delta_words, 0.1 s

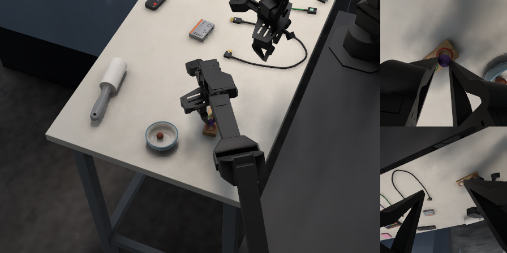R 166 1169 1124, -3 100 4, -48 1 -88, 66. L 13 1370 1057, 1 100 -1, -92 0 -39, 18. Camera 1415, -2 80 60, 100 3 0

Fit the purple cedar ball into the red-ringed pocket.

R right 0 tipaway 0 L down 3 close 5
